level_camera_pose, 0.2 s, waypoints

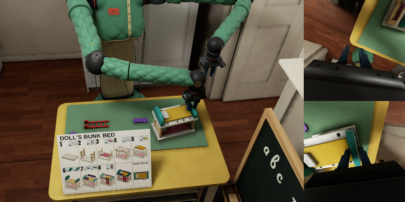R 263 1197 1141, -1 100 0, 94 1 33, 30. L 368 1128 1337, -1 100 0, -95 0 -32, 31. Base. Camera 1360, 3 71 70, 100 -4 0
R566799535499600500594501533030 L592782584499600500405500468031 B500500500

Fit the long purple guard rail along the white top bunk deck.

R565793535500600500594501533030
